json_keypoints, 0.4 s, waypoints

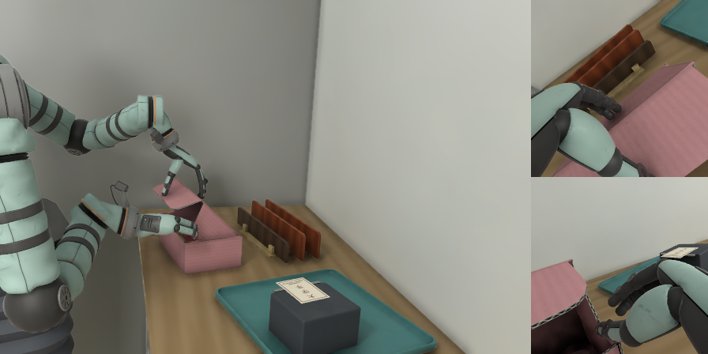R 409 -66 956, 83 32 -46, 45 -87 20, 17, tips 13 24 105, 18 55 105, 4 53 105. L 443 46 1007, -16 -13 -98, -99 8 15, 77, tips 12 5 105, 17 -84 105, 4 -84 105. Base. Camera -22 -1098 1371, 50 83 -25, 86 -50 5
{"right": {"points": [309.3, -104.7, 1011.1, 400.4, -49.5, 952.8, 417.2, -82.0, 960.2], "thumb": [12.6, 24.1, 105.0], "index": [17.5, 54.5, 105.1], "middle": [3.7, 53.5, 105.3]}, "left": {"points": [461.8, 62.0, 1124.3, 395.1, 50.0, 1014.1, 490.8, 42.5, 999.6], "thumb": [12.5, 5.5, 104.6], "index": [17.4, -84.1, 105.1], "middle": [3.7, -84.2, 105.4]}, "base": [0.0, 0.0, 0.000]}

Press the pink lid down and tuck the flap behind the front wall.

{"right": {"points": [278.9, -153.5, 1020.3, 370.6, -98.7, 962.3, 387.4, -132.2, 969.9], "thumb": [12.5, 23.3, 105.0], "index": [17.5, 54.7, 105.1], "middle": [3.7, 54.2, 105.4]}, "left": {"points": [461.5, 61.6, 1124.1, 394.9, 50.2, 1013.8, 490.2, 42.0, 999.5], "thumb": [12.6, 5.8, 104.6], "middle": [3.7, -84.0, 105.5]}}
